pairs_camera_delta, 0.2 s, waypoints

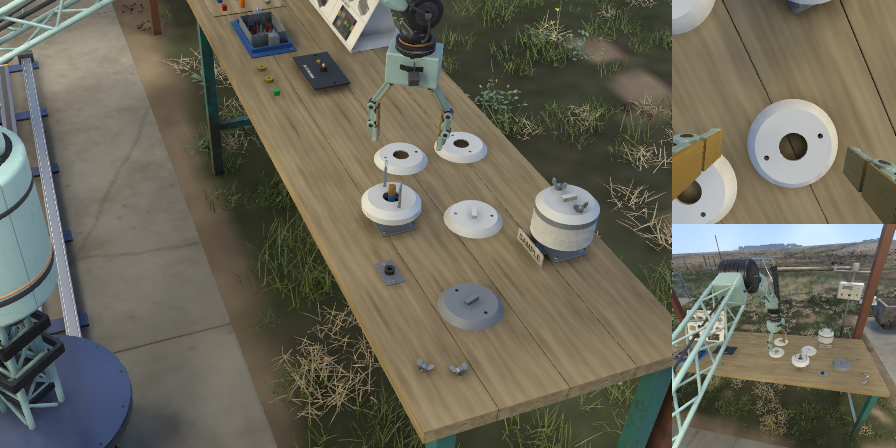R 172 -205 2041, -2 78 62, -97 -15 16, 142. Base. Camera 1201, 1 -77 -63

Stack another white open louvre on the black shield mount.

position x=+9 y=-23 z=+41 rotation rx=+0.9 ry=+3.9 rz=+2.3 | base forward=+0 left=+0 turn_left=+0.0
